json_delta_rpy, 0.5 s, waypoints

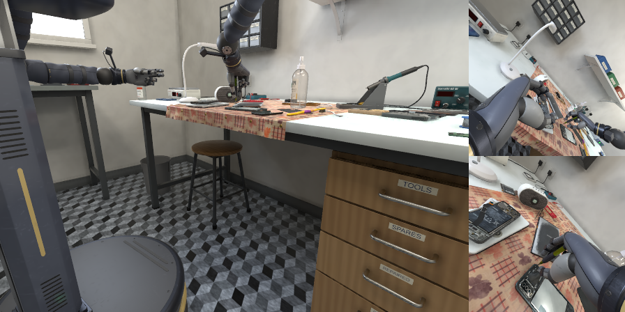R 590 -107 816, 17 7 -98, 94 29 19, 23, tips 15 28 124, 24 66 125, 6 65 126, -10 40 66, -21 39 60. L 470 230 905, 29 -96 0, -96 -29 0, 35, tips 15 -22 124, 24 -72 125, 6 -72 125, -10 -40 66, -22 -39 59. Base. Camera -222 -693 856, 77 56 -29, 59 -81 0

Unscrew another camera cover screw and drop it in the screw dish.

{"right": {"position": {"x": -1.7, "y": 2.4, "z": -9.1}, "rotation": {"roll": -0.4, "pitch": 0.5, "yaw": -47.7}, "thumb": {"thumb_x": 0.0, "thumb_y": -0.5, "thumb_z": 0.0}, "index": {"index_x": -0.2, "index_y": 0.5, "index_z": 0.0}, "middle": {"middle_x": 0.0, "middle_y": -0.1, "middle_z": 0.0}, "ring": {"ring_x": -0.1, "ring_y": 0.0, "ring_z": -0.3}, "little": {"little_x": 0.2, "little_y": -0.1, "little_z": 0.1}}, "left": {"position": {"x": 1.4, "y": 0.5, "z": -0.9}, "rotation": {"roll": 0.0, "pitch": 0.1, "yaw": 0.0}, "thumb": {"thumb_x": 0.1, "thumb_y": 0.0, "thumb_z": 0.3}, "index": {"index_x": 0.0, "index_y": 0.5, "index_z": 0.0}, "middle": {"middle_x": 0.0, "middle_y": -0.1, "middle_z": 0.0}, "ring": {"ring_x": 0.0, "ring_y": 0.1, "ring_z": 0.0}, "little": {"little_x": 0.2, "little_y": -0.5, "little_z": -0.5}}}
